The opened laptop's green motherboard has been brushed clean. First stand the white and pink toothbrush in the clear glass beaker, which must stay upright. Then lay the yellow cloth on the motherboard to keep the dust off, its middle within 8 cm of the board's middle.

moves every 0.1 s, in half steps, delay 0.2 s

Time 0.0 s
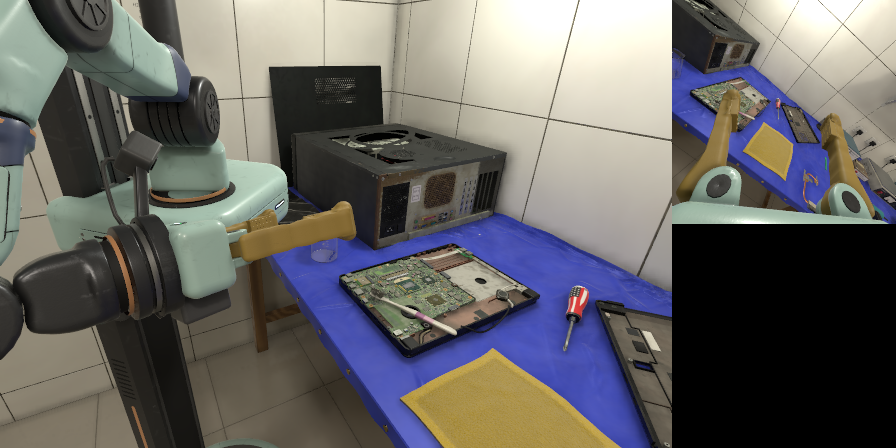C525 R499536328572507569567464434100e456492318

hold
R510506507501506501500
R523514517504514504491
R544528533501520510500
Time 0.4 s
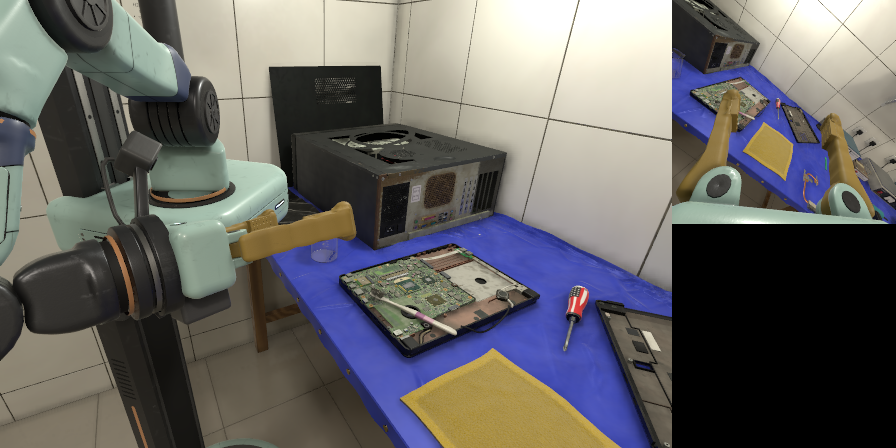C525 R500537329574507567565466432096e456491319

R565544551491522520495
R572554561476514527500
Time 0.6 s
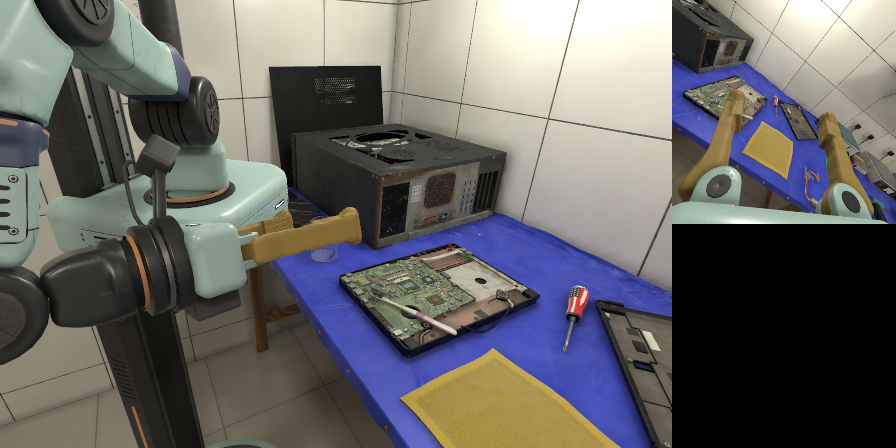C525 R504539332578508562561468428091e457490320

R565556562460502528495
R554554560450490527500
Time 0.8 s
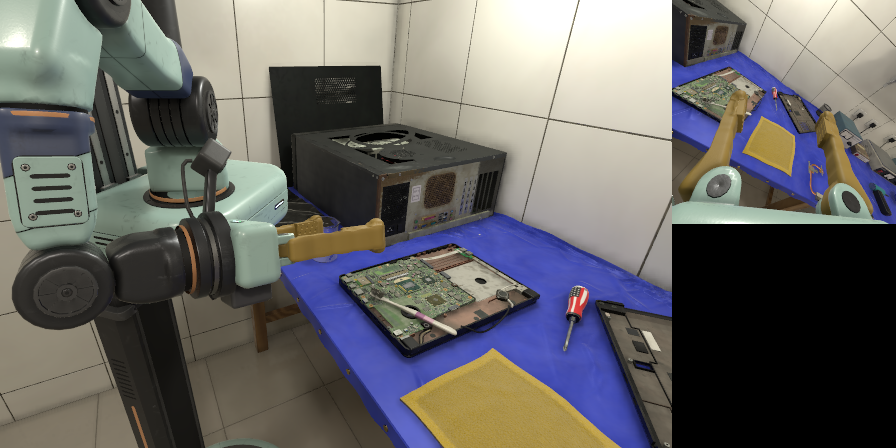C525 R512545338580520557560468427086e462486323

R545552557445480524495
R539550557443472520500
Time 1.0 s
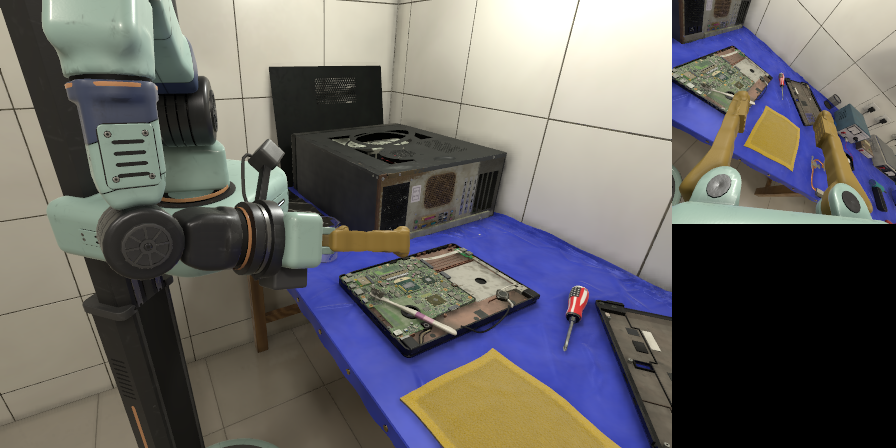C525 R519553347573542553568460438077e468481329

R534548557443468517495
R531548557443466514500
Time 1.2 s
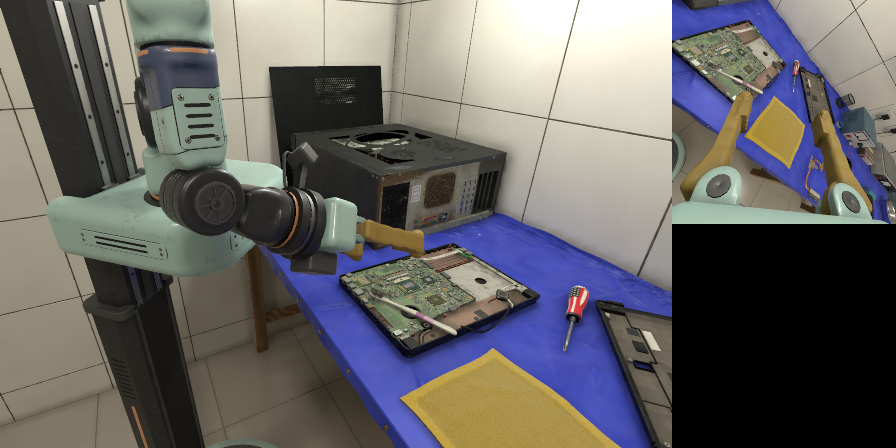C525 R522557351566554552575455451076e474477336

R528550559445462513487
R522550562445458513500
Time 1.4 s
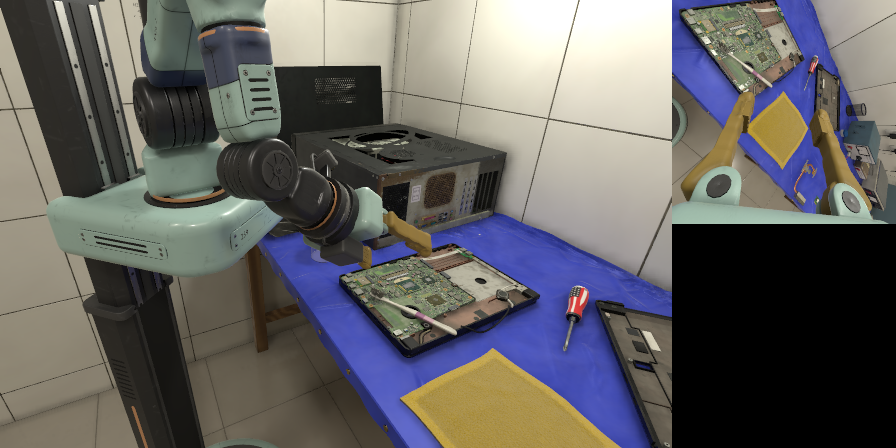C525 R527564359554571545584451476067e479475343

R520550565443456511487
R517552565445456510500
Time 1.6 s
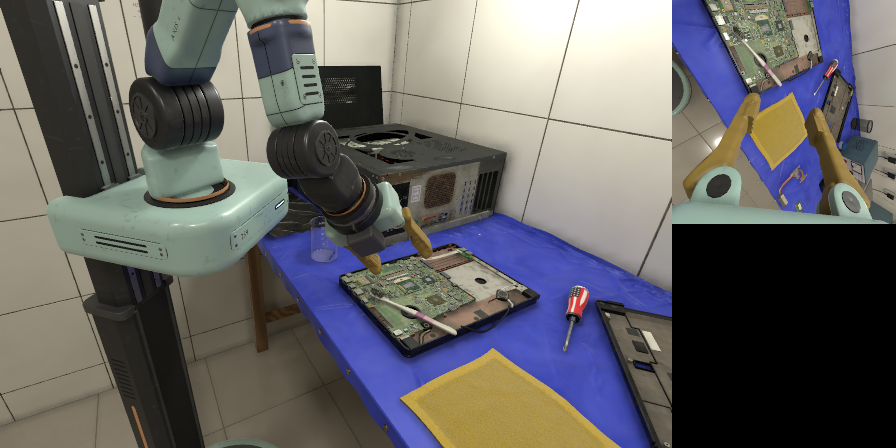C525 R528568364546580539588453494058e484474351

R511554568446454508495
R507554569445454507500
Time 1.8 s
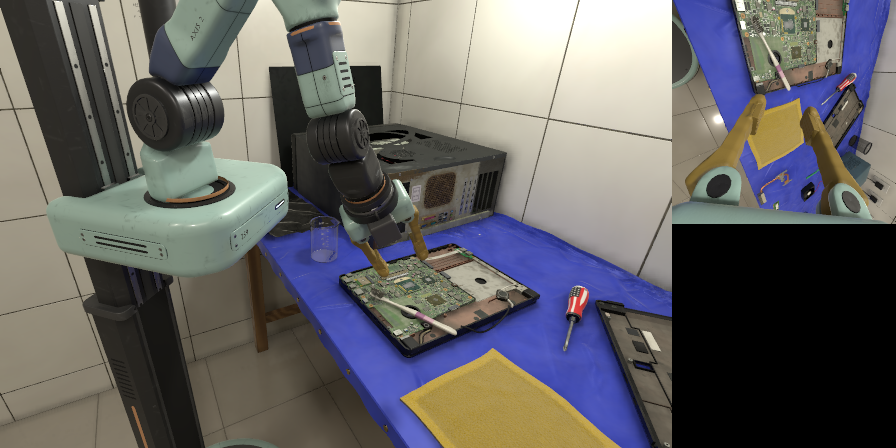C525 R530575373535590526588459524042e488475359

R501552572445454507500
R493554575446454508500
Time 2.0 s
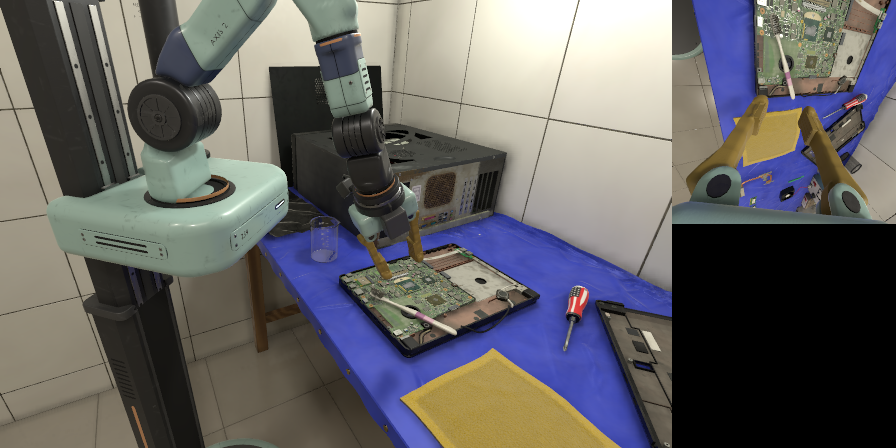C525 R531580378530594515585466541041e493478368

R491554576446456505500
R490546566455466503500
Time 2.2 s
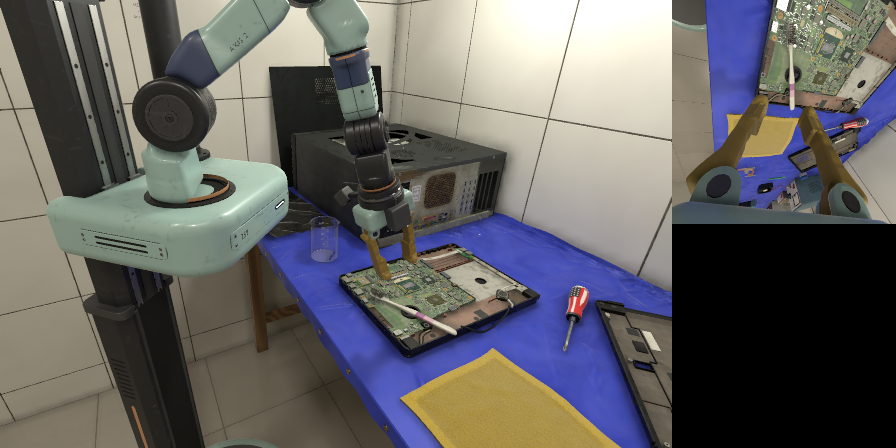C525 R530587388525597496575483564041e495482380

R490534549469476500500
R494520531482486499500
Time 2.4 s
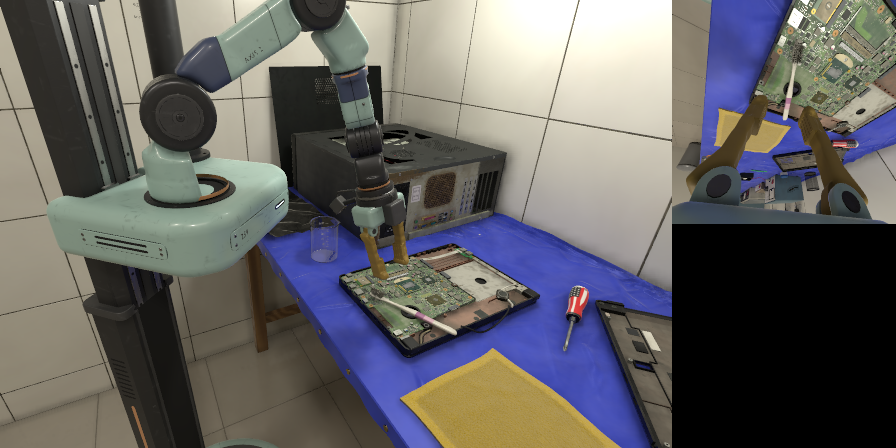C525 R529591394525596485568493573041e495489391

R497510517492492500500
hold
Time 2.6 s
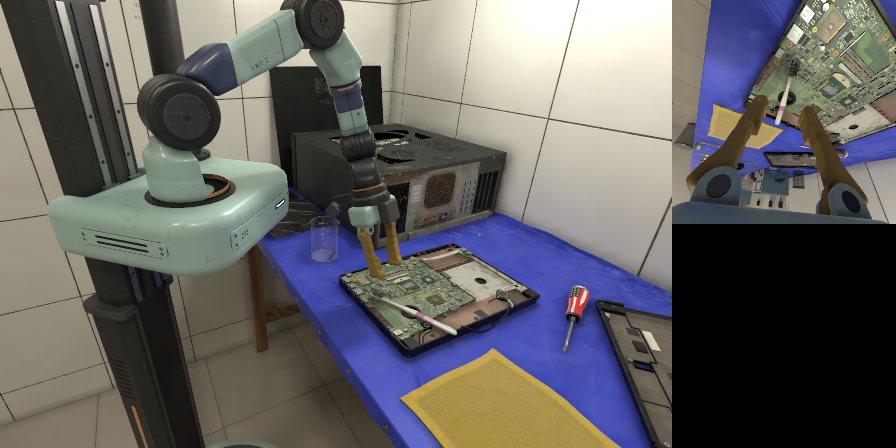C525 R528594398527594478564500577041e494493396

hold
R500504500500500500495
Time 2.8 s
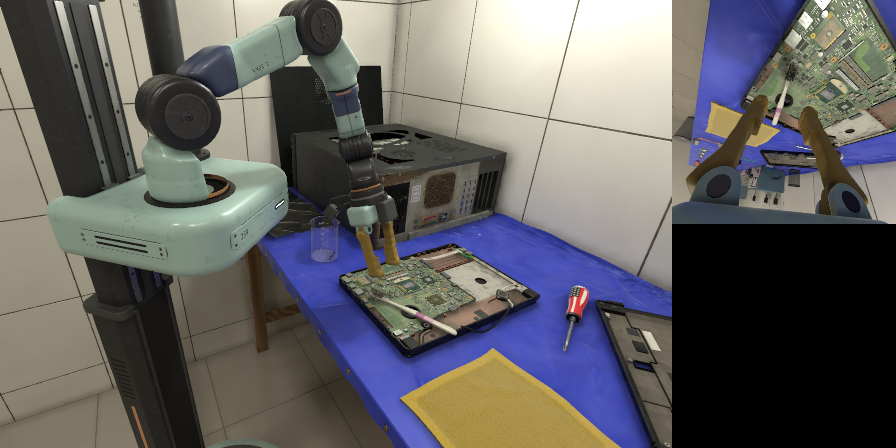C525 R528594398526594478563500578041e494493397

R506518497
R511534492501498499488
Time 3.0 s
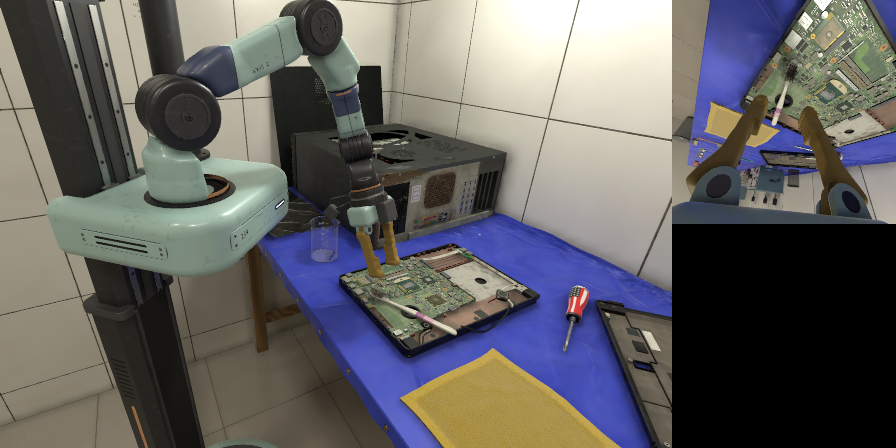C525 R528595398526594478563501578041e494494397

R517550486
R520556486
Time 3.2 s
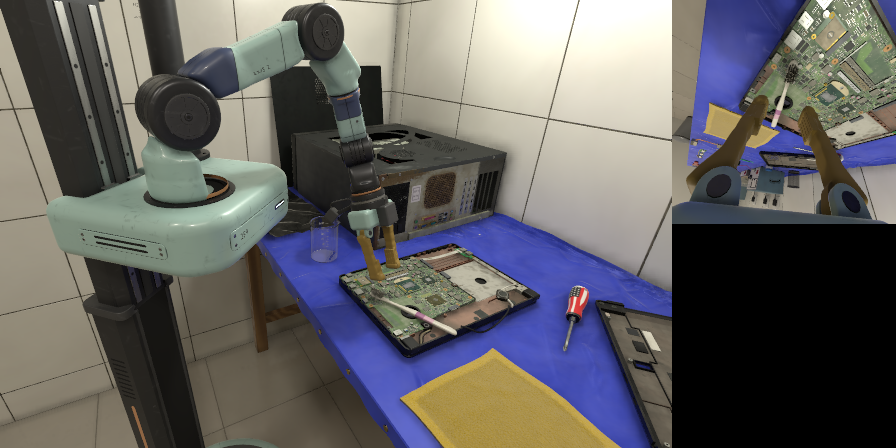C525 R530600397527594479562500578029e496497397

R517550489
R511536492
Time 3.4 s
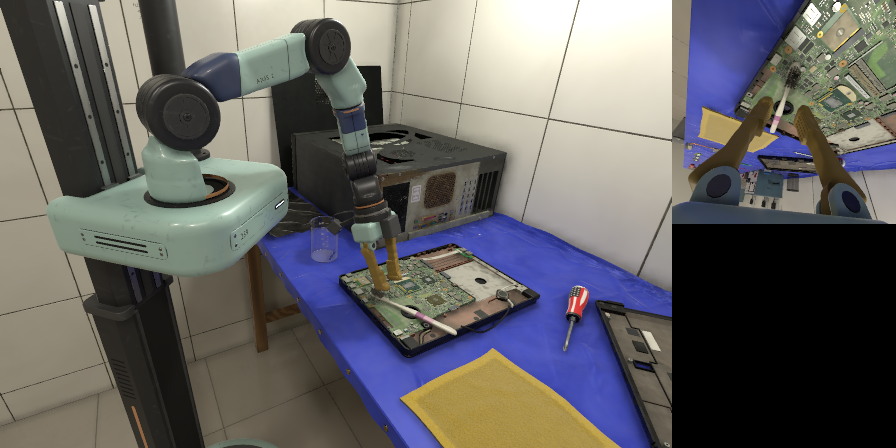C525 R531604396527594479562500578029e499502397

R506524494
R504514496
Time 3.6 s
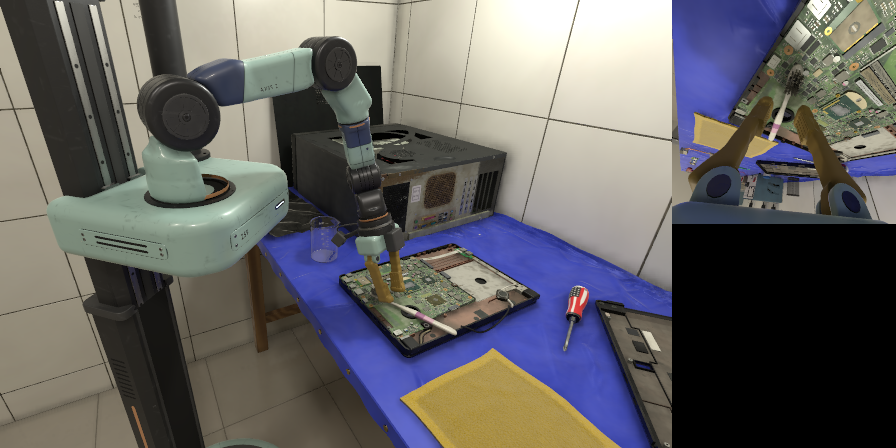C525 R533609395527594479562500578029e500506396

R503506497
hold
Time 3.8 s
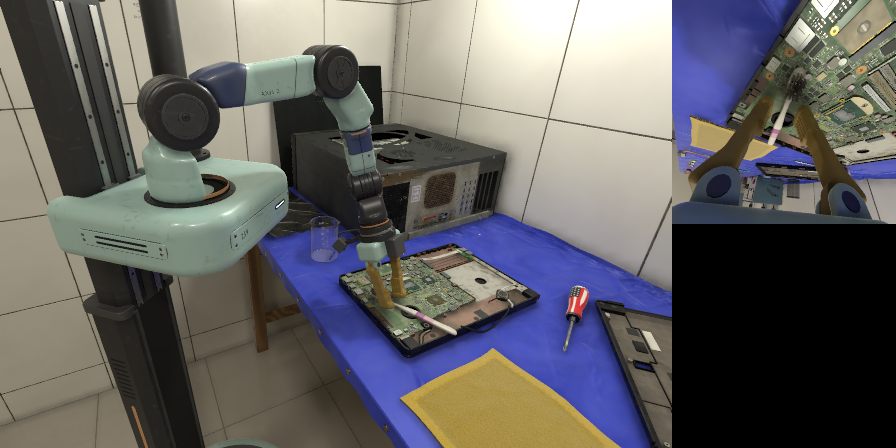C525 R533611394527594479562500578029e501508396

R500500500
R500500500500500500472
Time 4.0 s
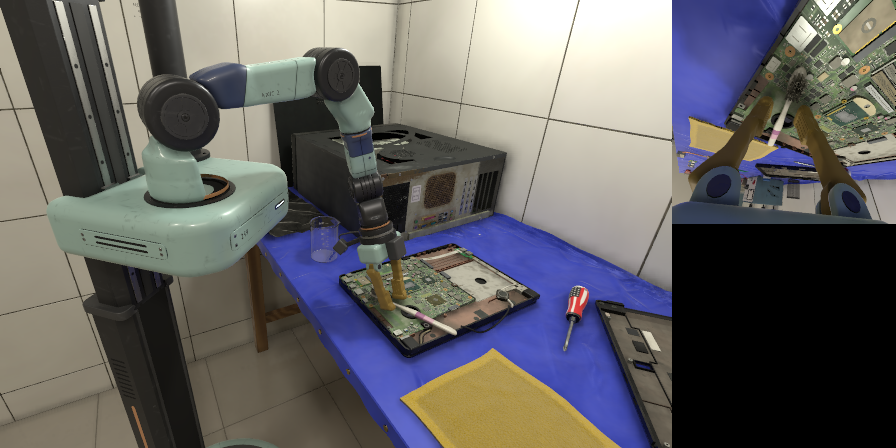C525 R533611394527594479562500578029e501508396

hold
R500500500
hold
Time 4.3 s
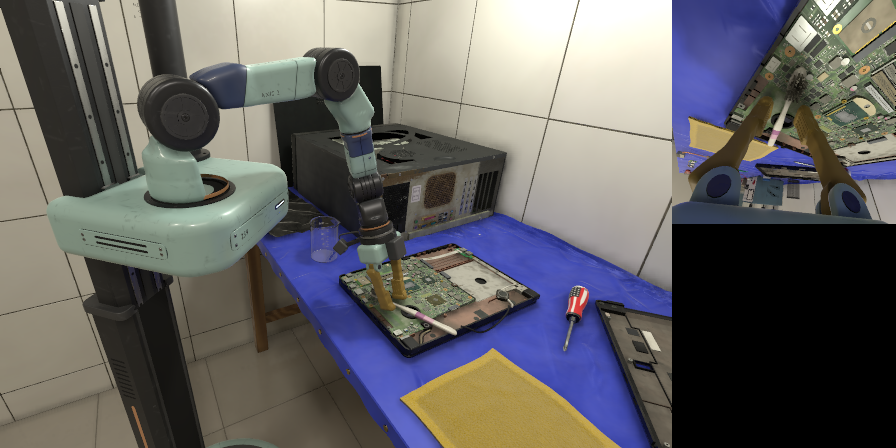C525 R533611394527594479562500578029e501508396

hold
hold
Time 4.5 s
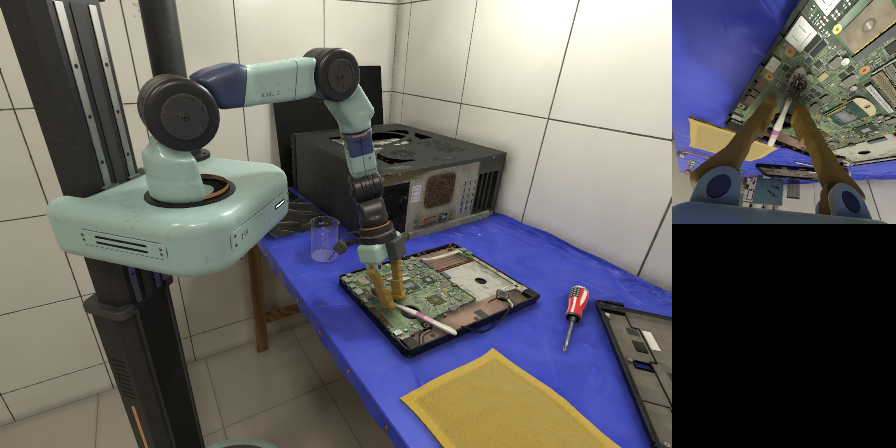C525 R533611394527594479562500578000e501508396

hold
hold
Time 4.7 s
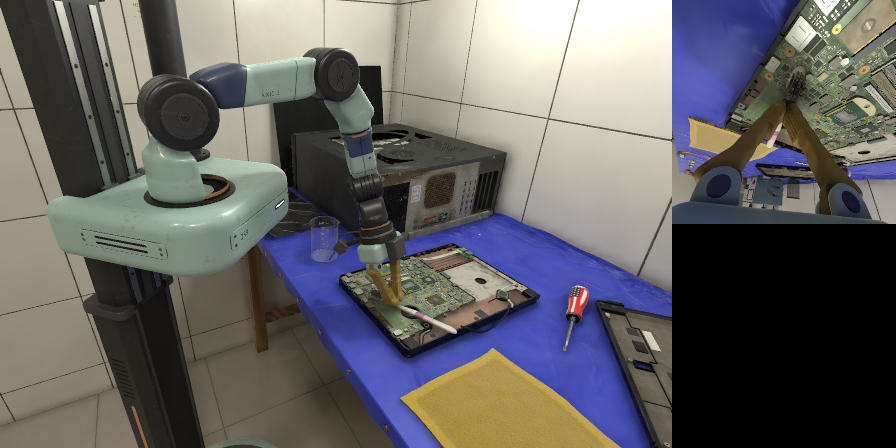C525 R533611394527594479562500578000e501508396

R500500500500500500520
hold
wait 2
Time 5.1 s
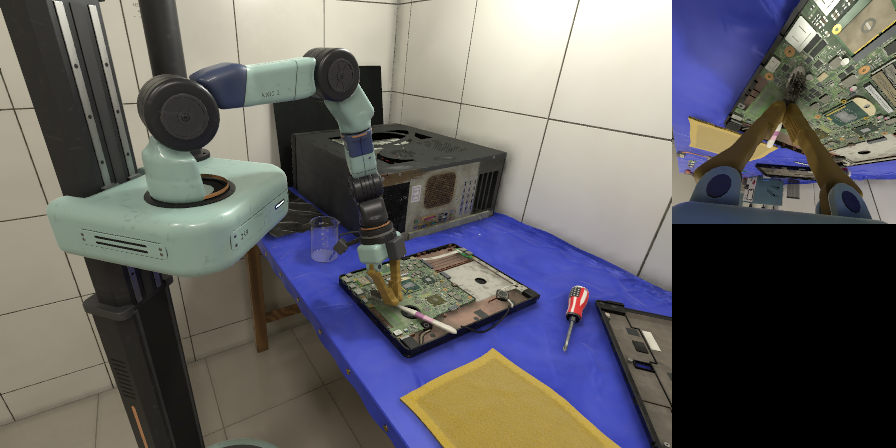C525 R533611394527594479562500578004e501508396

hold
hold
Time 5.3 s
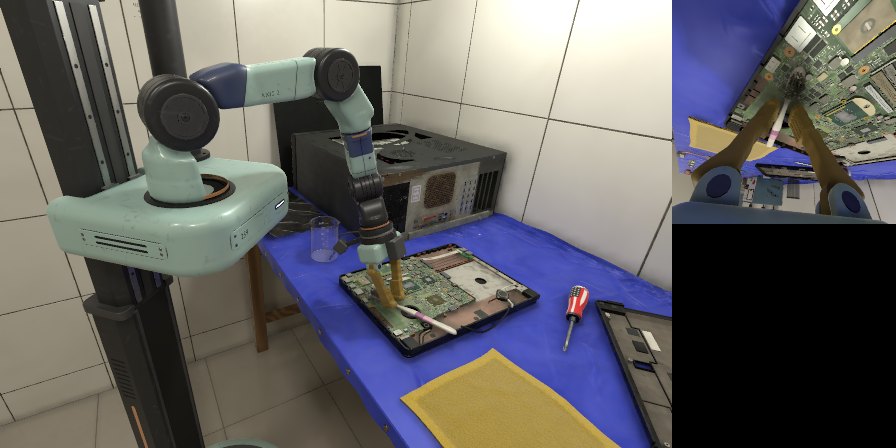C525 R533611394527594479562500578026e501508396

R500502500
R500508500
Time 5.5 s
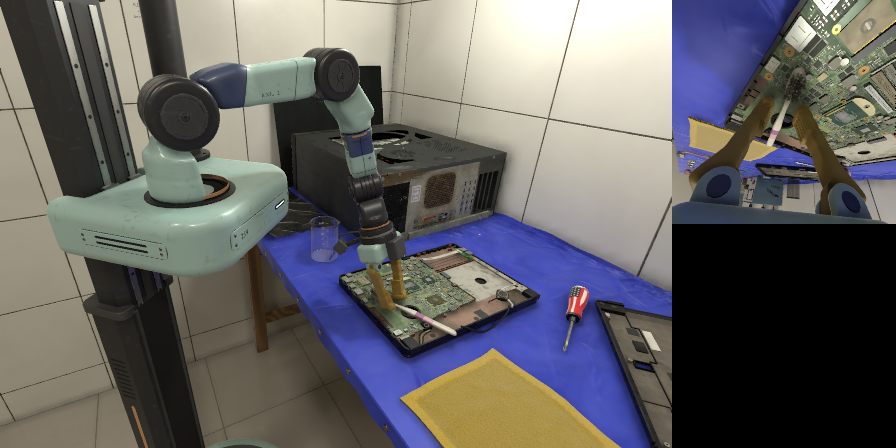C525 R533611394527594479562500578026e501508396

R500508500
hold
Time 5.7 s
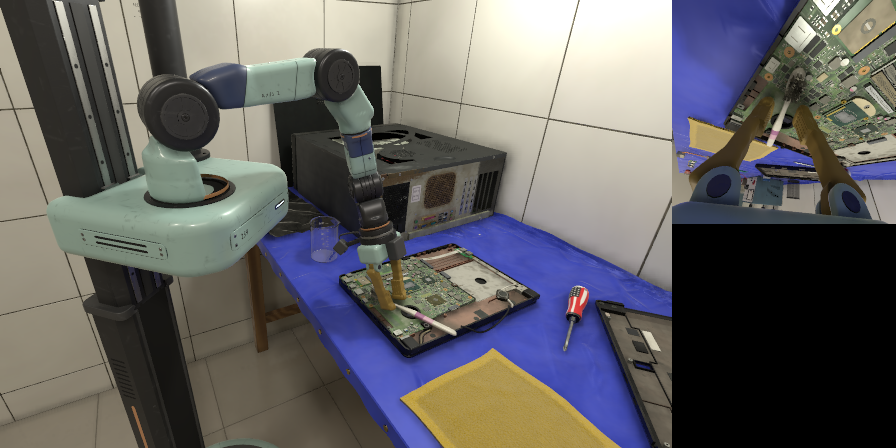C525 R533612394527594479562500578026e501509396

hold
R500502500500500500490
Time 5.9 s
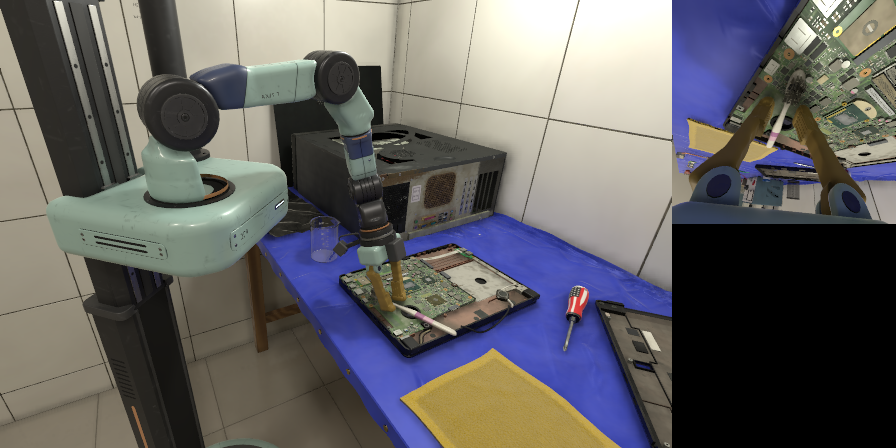C525 R533612394527594479562500578026e501509396

R500500500500500500490
R500500500500500500490
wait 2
